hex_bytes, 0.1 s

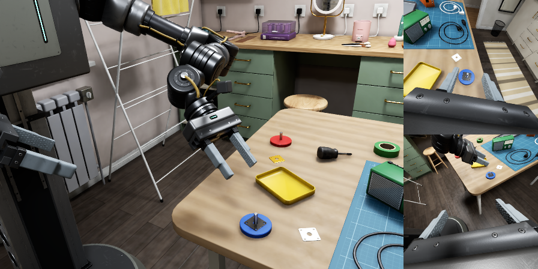R -245 233 437, 62 64 45, 61 -2 -79, 110. L 54 329 535, 50 60 -62, -78 0 -63, 54. Camera 454, -2 43 90, 100 6 0

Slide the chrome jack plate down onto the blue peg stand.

done
